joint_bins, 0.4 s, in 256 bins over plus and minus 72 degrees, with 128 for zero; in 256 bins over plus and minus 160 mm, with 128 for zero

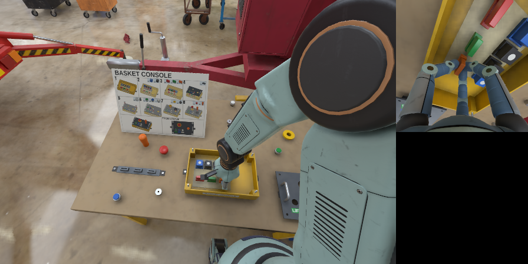R joints -25 24 138 -11 14 35, 285 137 40, 0 -1 -100, 100 1 0, 6, tips 0 -15 147, 6 6 145, -7 6 144. Torso joints 309. Base. Camera 41 217 701, 57 5 -82, 10 -100 0

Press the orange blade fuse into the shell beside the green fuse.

128 128 128 128 128 128 53 128 121 128 139 133 129 118 132 130 128 128 128 128
